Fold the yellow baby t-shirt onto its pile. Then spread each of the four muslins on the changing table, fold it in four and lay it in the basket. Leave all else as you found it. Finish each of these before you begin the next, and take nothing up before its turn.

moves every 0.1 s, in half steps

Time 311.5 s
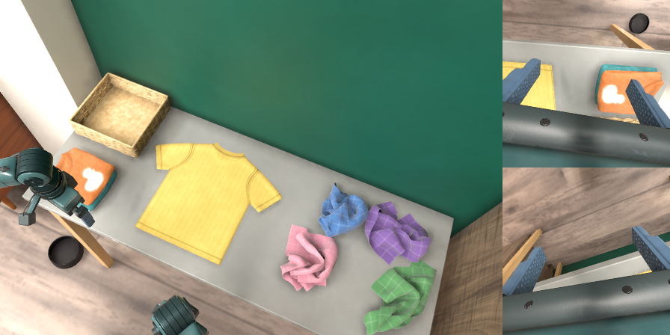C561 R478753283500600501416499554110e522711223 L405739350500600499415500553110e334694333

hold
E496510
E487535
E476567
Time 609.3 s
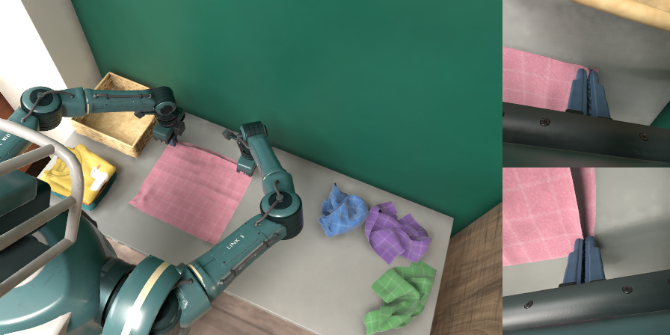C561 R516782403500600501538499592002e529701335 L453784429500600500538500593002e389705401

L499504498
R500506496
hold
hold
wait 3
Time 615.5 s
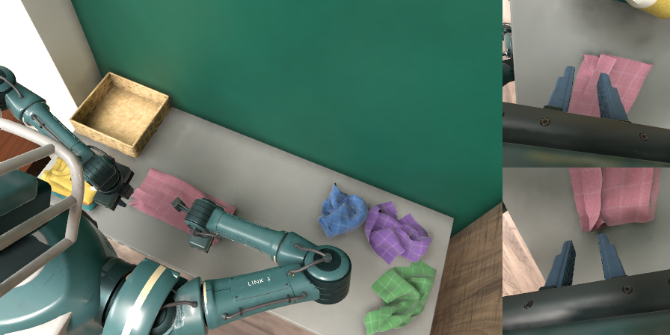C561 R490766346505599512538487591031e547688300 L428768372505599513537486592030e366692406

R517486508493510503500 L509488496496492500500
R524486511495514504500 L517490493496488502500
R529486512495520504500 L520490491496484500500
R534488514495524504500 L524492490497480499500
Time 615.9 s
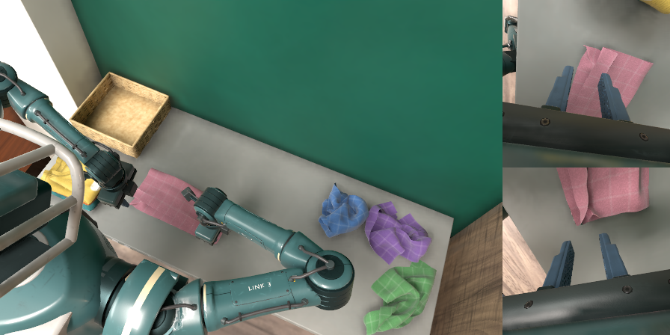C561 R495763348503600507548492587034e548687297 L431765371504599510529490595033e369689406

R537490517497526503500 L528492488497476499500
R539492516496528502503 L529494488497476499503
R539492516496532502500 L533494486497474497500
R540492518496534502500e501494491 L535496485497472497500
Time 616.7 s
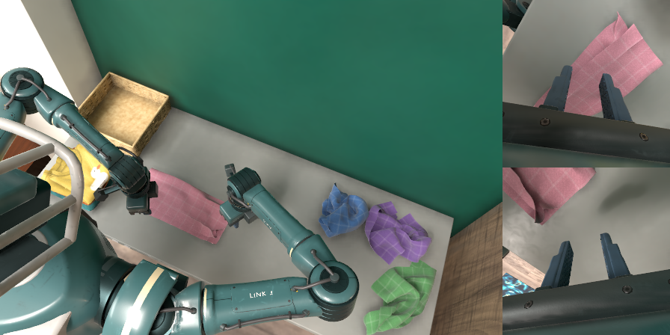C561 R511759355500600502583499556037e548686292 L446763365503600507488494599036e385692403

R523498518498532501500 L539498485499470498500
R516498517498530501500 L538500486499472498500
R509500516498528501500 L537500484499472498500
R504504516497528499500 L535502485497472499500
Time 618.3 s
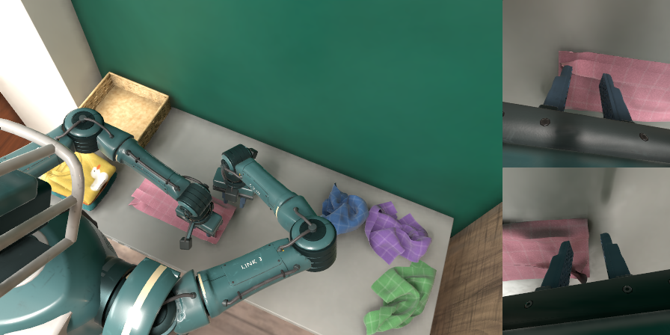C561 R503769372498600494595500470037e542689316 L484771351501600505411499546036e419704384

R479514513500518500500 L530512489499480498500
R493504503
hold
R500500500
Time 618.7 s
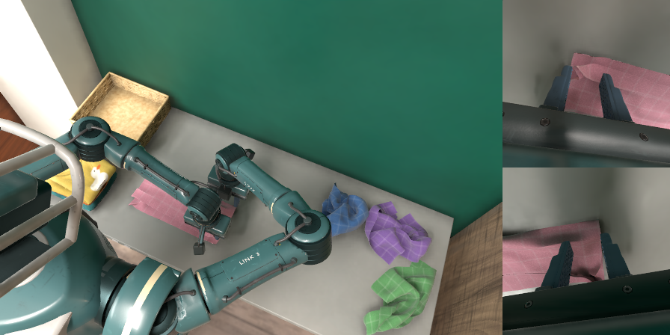C561 R501771374497600494592500462037e541690319 L488773350501600504407499538036e421705381

R502500499500498500500 L496498502501502497500
R507494497500488500500 L482490510502512499500
R515488494501476502500 L468480516501524502500
R517486495503470501500 L461478521499530503500e468480533
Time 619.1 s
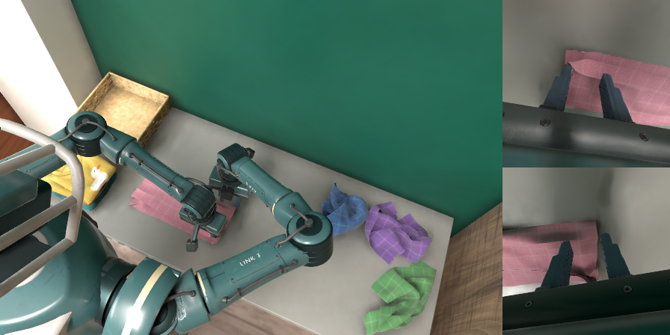C561 R502770373497600494596501471037e541690317 L484770352502600505411499546036e418703384

R517488493503470501500 L459480522499530503500e468478531
R515490494501470502500 L460482523501530502500e462478533
R513492495501470502500e505494487 L461484525501530502500
R511492495503468501500 L462488527499530503500
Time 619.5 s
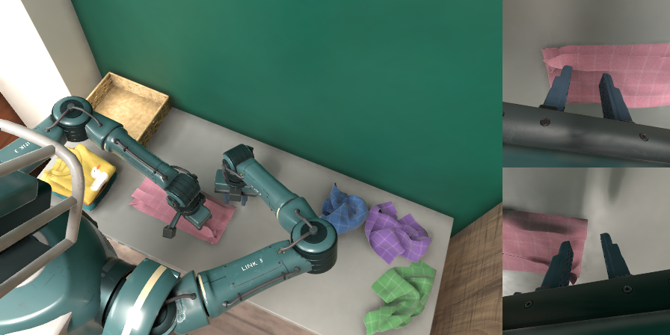C561 R505768372498600495600502493037e543689314 L475766357502600504424499565036e411699391

R509492496503468501500 L462488527499532503500
R507496495501470502500 L463492526501532502500
R506496498502470499500 L464492528501530502500
R504496498502468499500 L462496529499530503500
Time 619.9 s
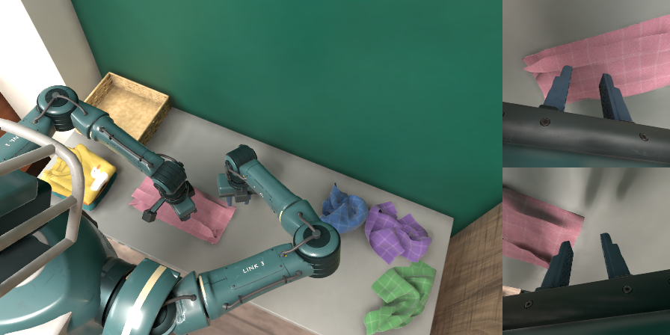C561 R507767371498600496599502517037e544688312 L467764363502600504442498581036e402697397

R504498498503468501500 L464498528499530503500
R502500499501470502500 L465500530501532502500
R499502498501470502500 L466502532501532502500
R497504499502468499500 L467504534499532503500
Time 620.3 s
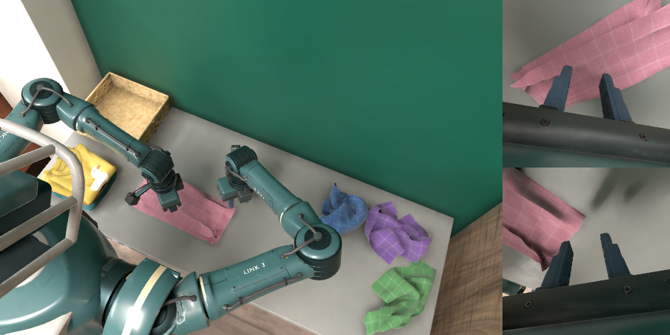C561 R507766371498600497592503540037e544688311 L459764369502600503463498593036e393696401

R497504499502468499500 L467506536499532503500
R496506500501468502500 L468508537501532502500
R496506500501468502500e499496503 L471510538501532502500
R493508499502468499500 L470512541499532503500
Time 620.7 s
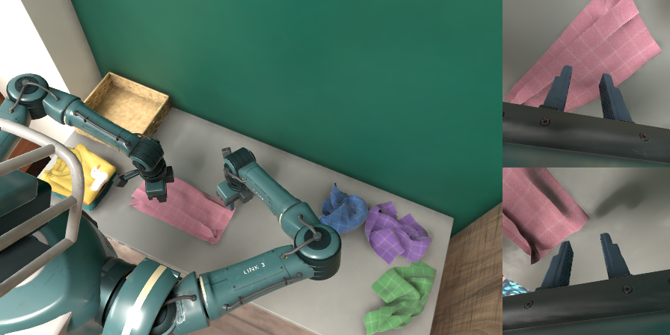C561 R507768371499600498579502561037e544688311 L452766377501600502487498599036e384696403

R491508499502468499500 L470514543498532501500
R491512499502468499500 L471516545500532500500
R491512499501468502500 L472518547501532502500e467496505
R488514498501466502500 L475520548499534503500
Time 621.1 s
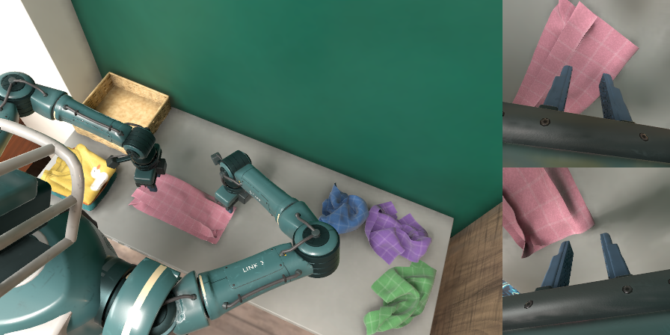C561 R505770370499600499562501578037e543689312 L446769387500600501511499599036e376696405

R487516499502466499500 L475522550498534501500
R485516500502466499500 L474526550500534500500
R485516500500470500500 L476526547500532500500
R489510500500482500500 L484516529500520500500
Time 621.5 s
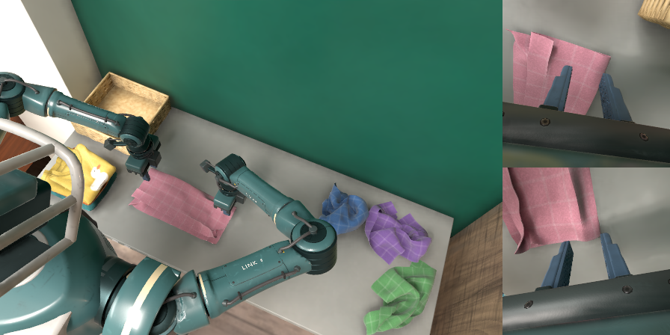C561 R502773370500600500541500591037e543690314 L440775397500600500535500594036e369698405

R496504502500494500500 L495506509500506500500
R500500500
hold
hold
L500498500
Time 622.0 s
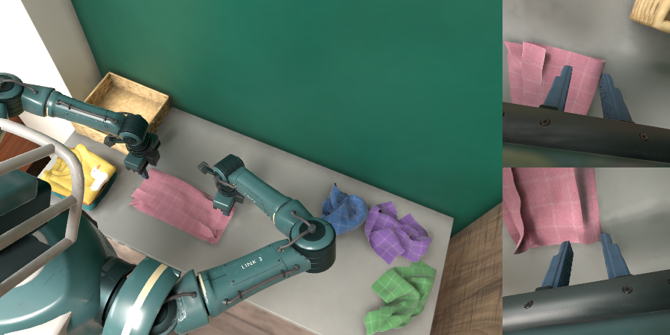C561 R501774371500600500538500592037e542691315 L440775398500600500538500593036e369698405

hold
L502498499
L500498500
L500498500
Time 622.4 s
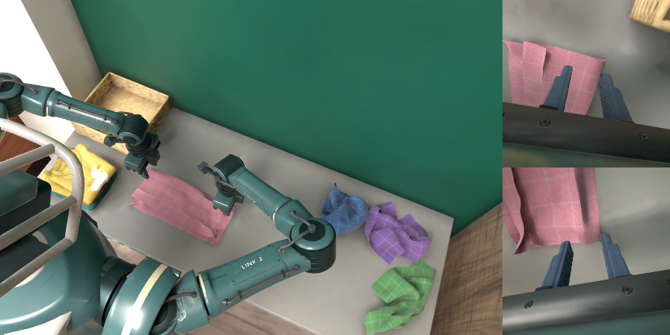C561 R501774371500600500538500592037e542691315 L440775398500600500538500593036e369698405

hold
hold
R500512500 L500512500
R498524501 L498526501
R498528501 L498532501
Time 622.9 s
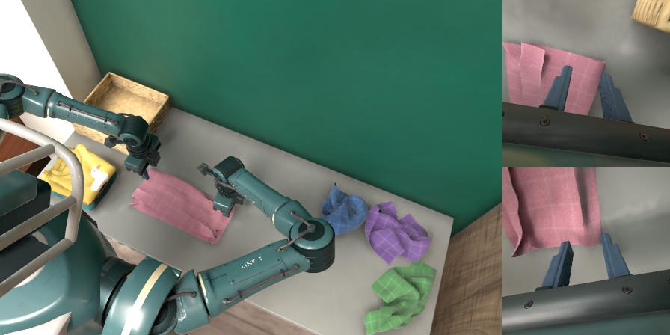C561 R501776371500600499538501592037e542692316 L440777398500600500538500593036e369700405

R498528501 L498528501
R497528499 L498528501
R498526501 L498528501
R500516500 L498518501
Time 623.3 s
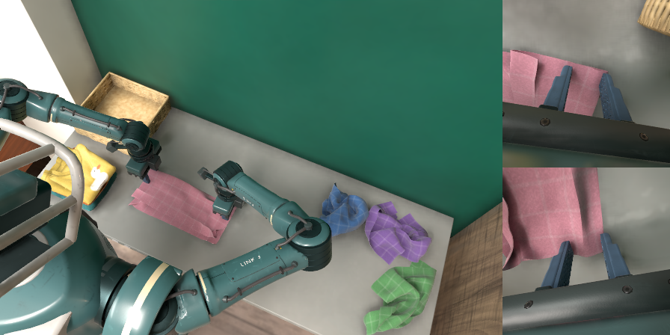C561 R501782371500600500538500592037e541695317 L439784399500600500538500593036e369703405

hold
hold
R499504498500500500491 L499502498500500500492
R499504498500500500490 L498502496500500500490
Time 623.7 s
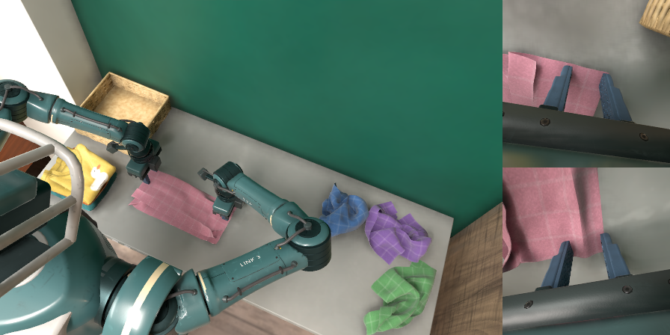C561 R501783371500600500538500592037e541695317 L439784398500600500538500593033e369703405

R498504496500500500490 L498502496500500500490
R500504496500500500490 L499502498500500500490
R500504496 L499504498
R500504496500500500492 L497504497500500500494
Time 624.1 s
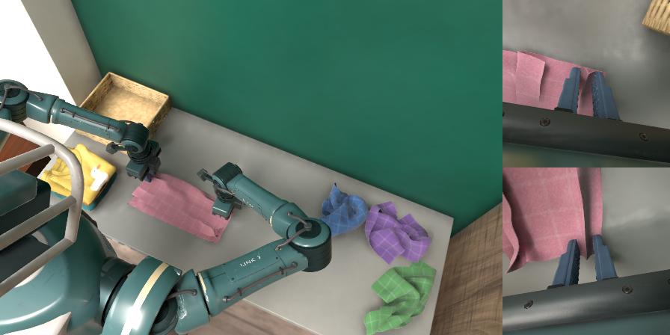C561 R500783370500600500538500592019e542695317 L439784398500600500538500593017e369703405

hold
R498506496 L499504498
R498506496498500501497 L499504498500500500497
hold
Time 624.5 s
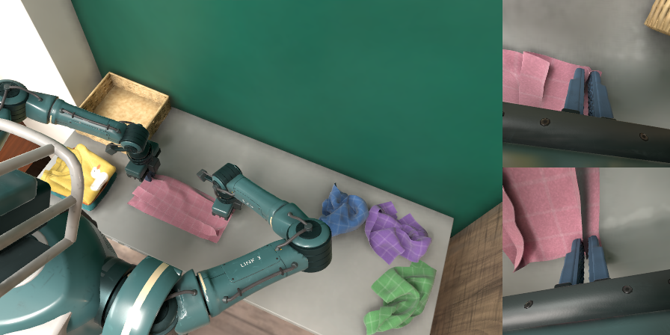C561 R500783370500600500538500593008e542695316 L439784397500600500538500593006e369704405

R500506496 L497504499500500500503
hold
hold
R500506496500500500497 L500504500499500503497
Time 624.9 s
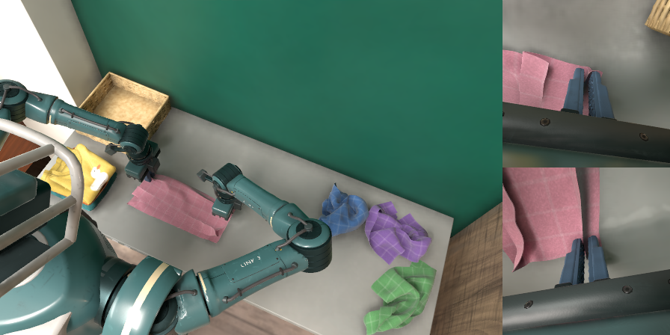C561 R500783370500600500538500593008e542695316 L438784397501600500538499593008e369704405

L499504498
R500506496497500499505 L499504498500500500500
L497504499500500500505
hold
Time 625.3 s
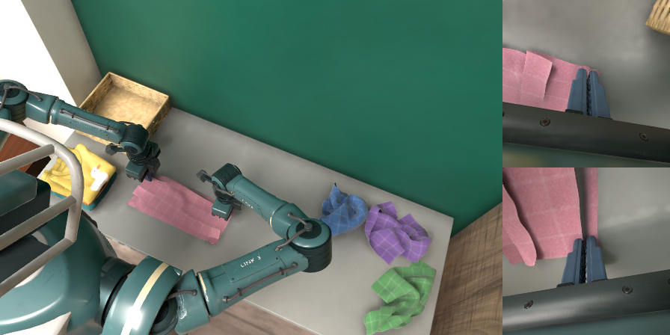C561 R500783370500600500538500593005e542695316 L438784397500600500538500593004e369704405

R500506496500500500495 L497504499500500500495
hold
hold
R501506497498500501500
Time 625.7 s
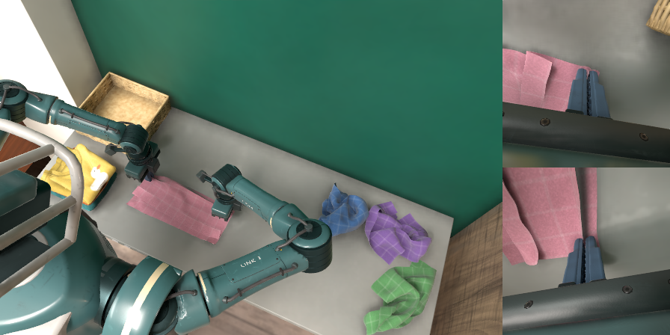C561 R500783369500600501538499593002e542695316 L438784397501600500538499593002e369704405

hold
hold
L499504498
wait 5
R498490494e500488500 L498488496e501486502
